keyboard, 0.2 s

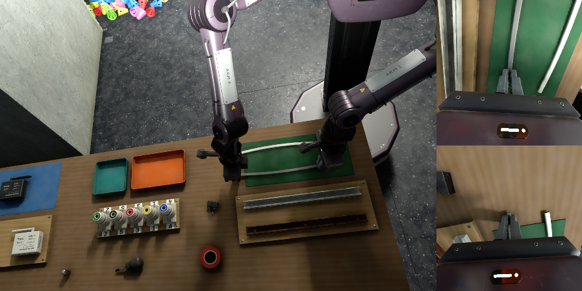R -153 1094 447, 0 100 -1, 6 1 100, 4. L 114 1092 461, -17 98 -3, -15 0 99, 4. Camera 1909, -17 88 45, 98 19 0

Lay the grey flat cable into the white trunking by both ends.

R> d7 r22 s9 k4 q1 j2 x4 L> d6 r20 s9 k2 l2 x4
